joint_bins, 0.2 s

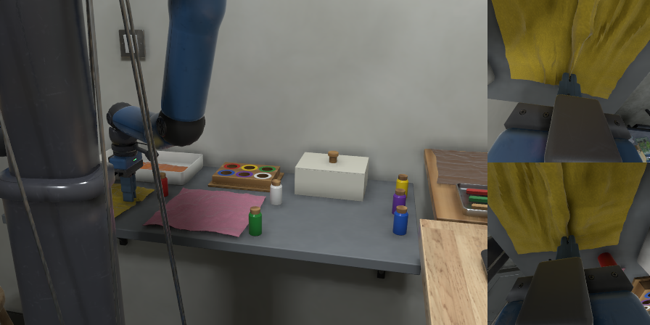R joints -42 11 77 0 -88 -38, 396 68 821, 0 0 -100, 98 -17 0, 2. L joints 7 0 91 0 -90 -107, 431 261 820, 1 0 -100, -98 17 -1, 2. Torso joints 775. Base. Camera -855 -388 1360, 94 11 -33, 11 -99 -1

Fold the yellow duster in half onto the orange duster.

127 127 136 126 122 129 0 128 126 137 128 124 128 12 128 128 128 128
